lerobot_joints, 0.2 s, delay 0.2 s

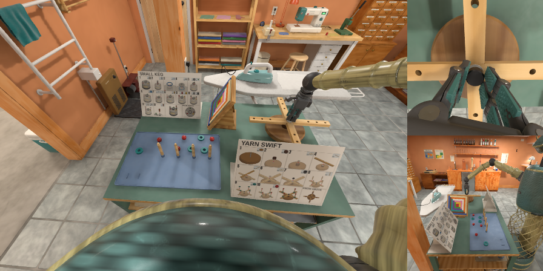R joints 117 43 28 79 123 55 124, 837 -487 929, 0 0 -100, 95 -32 0, 29. Torso joints 720. Base. Head 3 50. Camera 127 4 1564, 64 4 -77, 6 -100 0
{"j1.pos": 116.9, "j2.pos": 42.7, "j3.pos": 28.0, "j4.pos": 79.0, "j5.pos": 123.3, "j6.pos": 55.3, "j7.pos": 123.5, "grip.pos": 26, "t1.pos": 720.3, "forward.pos": 0.0, "left.pos": 0.0, "turn_left.pos": 0.0, "pan.pos": 3.3, "tilt.pos": 50.1}

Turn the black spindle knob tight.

{"j1.pos": 119.1, "j2.pos": 38.7, "j3.pos": 21.0, "j4.pos": 78.9, "j5.pos": 130.5, "j6.pos": 52.0, "j7.pos": 159.4, "grip.pos": 22, "t1.pos": 720.3, "forward.pos": 0.0, "left.pos": 0.0, "turn_left.pos": 0.0, "pan.pos": 3.3, "tilt.pos": 50.1}
